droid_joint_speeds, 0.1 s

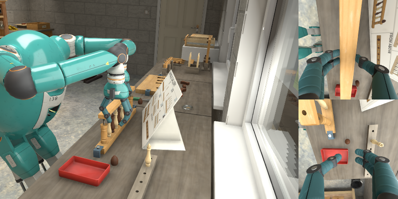R joints 94 66 -55 98 92 -101 53, 521 -231 192, 0 -1 -100, 100 -1 0, 33, tips 0 -25 145, 12 25 146, -12 25 146. L joints 103 49 -66 110 -88 95 83, 438 61 163, 1 0 -100, 100 -1 1, 30, tips 0 22 144, 12 -25 146, -12 -25 146. Torso joints 421. Base. Camera 806 -1041 594, -19 92 -35, 97 22 6

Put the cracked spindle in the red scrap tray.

[0.00, 0.00, 0.00, 0.01, 0.00, 0.00, 0.01, 0.85, 0.000, -0.020, 0.004, 0.000, 0.013, 0.009, 0.000, 0.000, 0.000, 0.06, 0.18, 0.13, 0.14, 0.17, 0.10, 0.00, 0.88, 0.000, 0.000, 0.000, 0.000, 0.000, 0.000, 0.000, 0.000, 0.000, 0.000, 0.000, 0.000, 0.00]
